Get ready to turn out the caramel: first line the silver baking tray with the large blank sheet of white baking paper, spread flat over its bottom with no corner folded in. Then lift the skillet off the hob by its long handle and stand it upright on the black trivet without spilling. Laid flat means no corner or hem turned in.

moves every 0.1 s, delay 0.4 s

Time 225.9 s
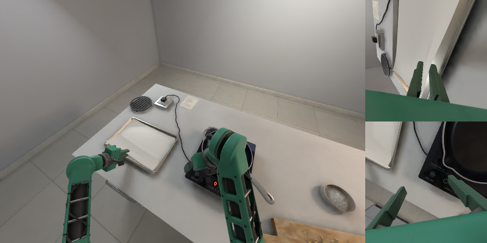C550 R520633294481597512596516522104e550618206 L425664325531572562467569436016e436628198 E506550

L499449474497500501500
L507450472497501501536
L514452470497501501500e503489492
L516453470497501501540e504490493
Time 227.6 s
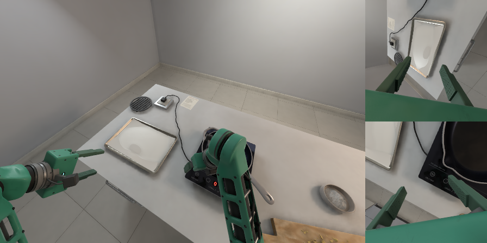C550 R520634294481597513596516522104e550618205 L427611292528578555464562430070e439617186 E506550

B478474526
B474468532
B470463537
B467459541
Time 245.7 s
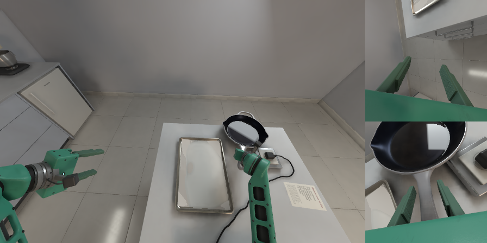C550 R588663328523576561593500464050e561634197 L427611292528578555464562430070e439617186 E506550

R485465457498500501500
R485466459498500501521
R486470463
R489476471498500500506
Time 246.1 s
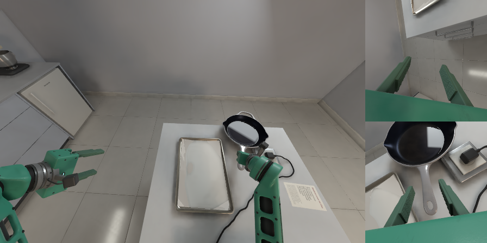C550 R583649316523578559594499466062e560634192 L427611292528578555464562430070e439617186 E506550

R493483480
R496491490
R498497495
hold
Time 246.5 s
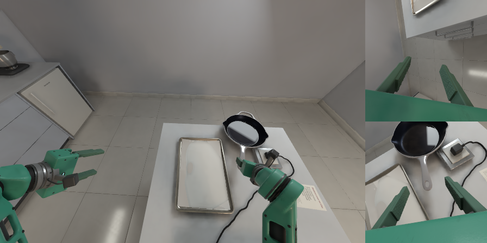C550 R578637300522579558594499466089e558634182 L427611292528578555464562430070e439617186 E506550

hold
hold
hold
hold
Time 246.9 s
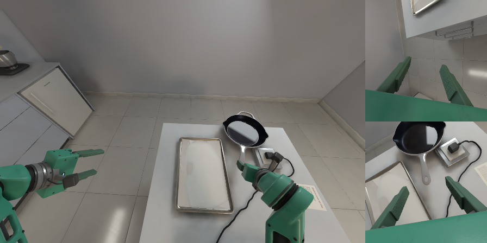C550 R576633296522579557594498466090e558633180 L427611292528578555464562430070e439617186 E506550

hold
hold
hold
hold
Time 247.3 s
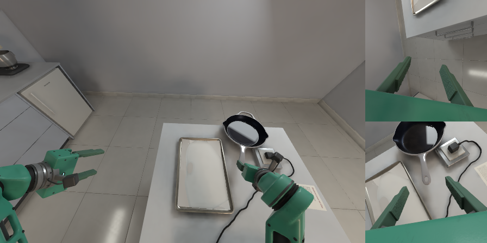C550 R576633296522579557594498466090e558633180 L427611292528578555464562430070e439617186 E506550

hold
hold
hold
hold
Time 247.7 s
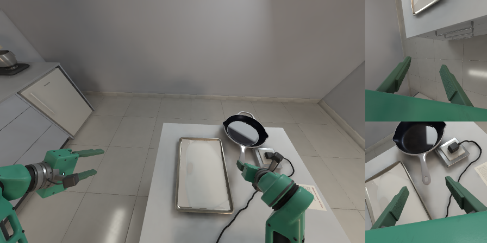C550 R576633296522579557594498466090e558633180 L427611292528578555464562430070e439617186 E506550

done
